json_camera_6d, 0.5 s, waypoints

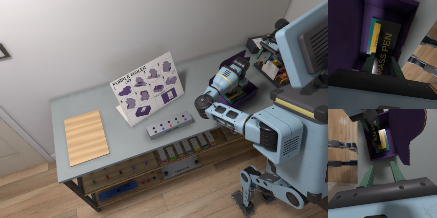R 581 -294 1368, -30 73 61, -55 -66 51, 44. L 437 -122 1400, 12 54 83, 56 65 -51, 41. Base. Camera 1184, -4 -59 -81
{"right": {"position": [0.581, -0.294, 1.368], "rotation": [-0.776, 0.187, -0.602, -0.554, -0.658, 0.510], "gripper": 0.044}, "left": {"position": [0.437, -0.122, 1.400], "rotation": [0.818, -0.531, 0.222, 0.562, 0.654, -0.506], "gripper": 0.041}, "base": [0.000, 0.000, 0.000]}

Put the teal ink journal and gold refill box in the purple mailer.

{"right": {"position": [0.563, -0.359, 1.429], "rotation": [-0.728, 0.070, -0.682, -0.549, -0.655, 0.519], "gripper": 0.044}, "left": {"position": [0.460, -0.112, 1.469], "rotation": [0.817, -0.534, 0.218, 0.563, 0.656, -0.502], "gripper": 0.031}, "base": [0.000, 0.000, 0.000]}
